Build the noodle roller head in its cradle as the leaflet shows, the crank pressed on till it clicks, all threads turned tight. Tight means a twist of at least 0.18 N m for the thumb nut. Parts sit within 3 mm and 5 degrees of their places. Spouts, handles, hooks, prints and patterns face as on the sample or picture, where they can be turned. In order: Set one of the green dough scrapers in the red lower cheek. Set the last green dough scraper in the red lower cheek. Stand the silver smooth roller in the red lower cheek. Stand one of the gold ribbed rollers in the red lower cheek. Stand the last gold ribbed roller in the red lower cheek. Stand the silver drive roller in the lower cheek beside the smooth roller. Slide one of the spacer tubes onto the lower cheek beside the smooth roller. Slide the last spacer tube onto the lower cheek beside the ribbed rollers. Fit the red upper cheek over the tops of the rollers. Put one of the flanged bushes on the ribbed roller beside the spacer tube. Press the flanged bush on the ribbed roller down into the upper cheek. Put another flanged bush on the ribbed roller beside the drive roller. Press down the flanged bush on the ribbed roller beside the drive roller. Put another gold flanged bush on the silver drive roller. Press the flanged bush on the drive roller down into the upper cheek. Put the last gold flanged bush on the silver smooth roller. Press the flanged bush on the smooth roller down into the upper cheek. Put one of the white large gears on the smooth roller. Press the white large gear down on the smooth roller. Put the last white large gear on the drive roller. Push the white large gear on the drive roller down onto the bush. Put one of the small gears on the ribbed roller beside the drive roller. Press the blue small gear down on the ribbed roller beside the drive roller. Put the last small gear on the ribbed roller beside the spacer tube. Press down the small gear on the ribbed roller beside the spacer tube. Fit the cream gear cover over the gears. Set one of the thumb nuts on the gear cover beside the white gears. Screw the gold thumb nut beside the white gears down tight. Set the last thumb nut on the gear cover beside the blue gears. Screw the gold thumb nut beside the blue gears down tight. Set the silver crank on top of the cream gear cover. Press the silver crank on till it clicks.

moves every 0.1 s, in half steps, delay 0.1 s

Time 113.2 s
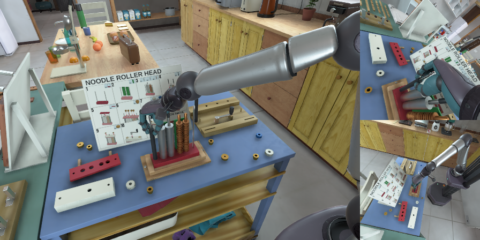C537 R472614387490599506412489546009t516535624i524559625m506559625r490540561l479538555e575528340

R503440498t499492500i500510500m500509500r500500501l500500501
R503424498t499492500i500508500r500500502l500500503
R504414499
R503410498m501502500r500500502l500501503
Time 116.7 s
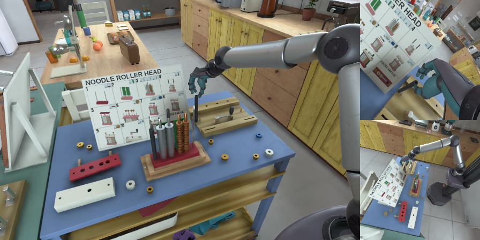C537 R514618453494599508444490582023t515528624i524565625m507566625r491540566l479539559e583539359

R502520499t500504500i500495500m500495500
Rt500505500i500495500m500494500
Rt500505500i500495500m500494500
Rt500505500i500494500m500494500
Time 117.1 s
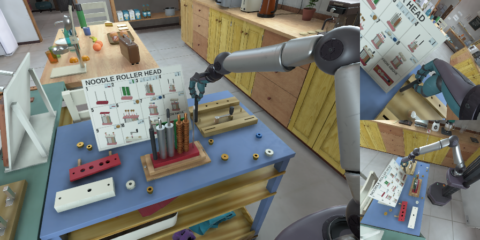C537 R514622453494599508444490582013t515532624i524559626m507560626r491540566l479539559e583540360

Rt500501500i499497500m500499500
Rt500508498i499497499m500497498
Rt501514495i498495497m499495496r500500497l500500497
Rt502518494i498493497m499493496
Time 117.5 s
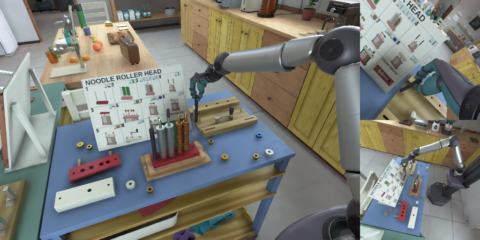C537 R514622453494599508444490582009t515533625i524556626m507557626r491540566l479539559e583540360

Rt502516494r500500497l501500497
Ri498491497m500492497r500500497l501501498
Rl501499498
hold
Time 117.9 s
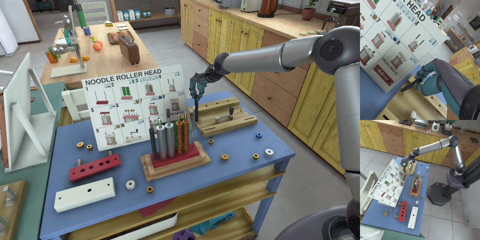C537 R514623453494599508444490582007t515535624i523557626m506557625r491540562l479540556e583540361

hold
hold
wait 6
R503480498
R503460498
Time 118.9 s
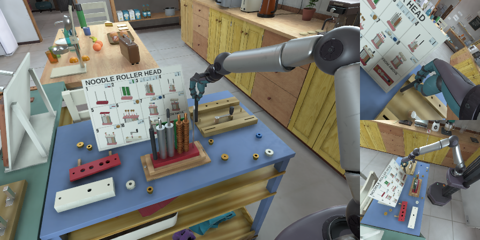C537 R514622453494599508444490582007t515535624i523557626m506557625r491540561l479539555e583540360

R503434498e514486488
R501414497e515484483
R502392496
R502374492501502502500
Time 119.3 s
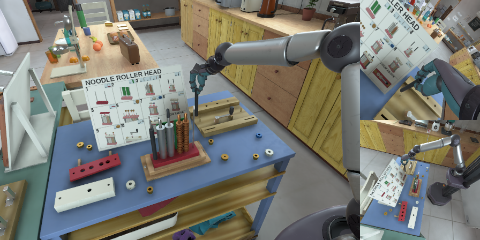C537 R514612452494599508444490582007t515535624i523557626m506557625r491540561l479539555e584538359

R500366481501506502500
R498366463500512500500
R494376439500520500500
R491390417500528500500
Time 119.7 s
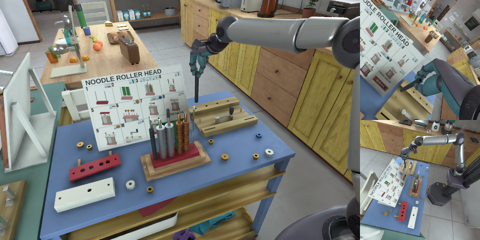C537 R513590449494599509447489584007t515535624i523557626m506557625r491540561l479539555e585533352

R489406395500534500500
R487422382499540498500
R487432377499542498500
R486436376499544498500
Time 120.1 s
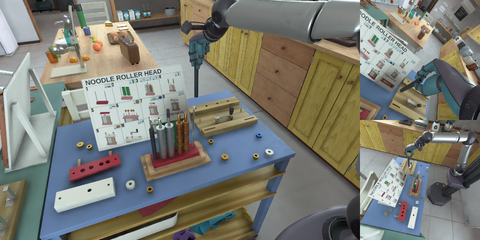C537 R511575432496599510465489593007t515535624i523557626m506557625r491540561l479539555e583525336

R487440377500544500500
R487442382500542500500
R490450394500536500500
R491460410498530501500
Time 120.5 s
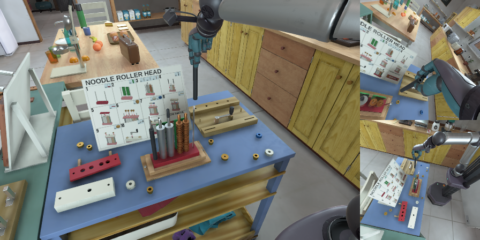C537 R509565412498599511489489599007t515535624i523557626m506557625r491540561l479539555e582520321

R495476434497524499500
R497488454497516499500
R500496474
R501498487500504500500
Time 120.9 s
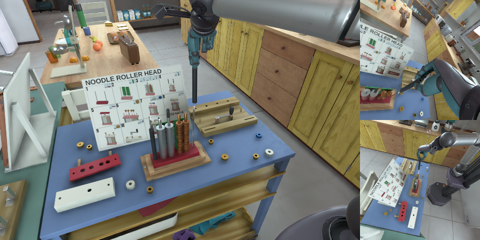C537 R508561401499599510502490599007t515535624i523557626m506557625r491540561l479539555e583519316

hold
hold
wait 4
R502500499
R502504499
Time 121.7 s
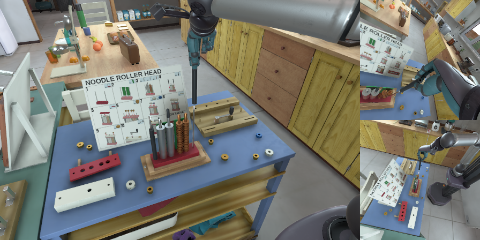C537 R508561400500599510503490599007t515535624i523557626m506557625r491540561l479539555e582519316

R501508497
R501510497
R501510497
R503510498
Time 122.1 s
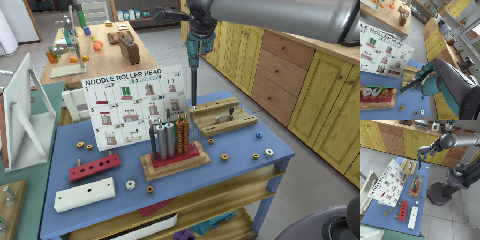C537 R507563400500599510503490599007t515535624i523557626m506557625r491540561l479539555e582519316

R503510498
R503510498
R502510499
R502512499
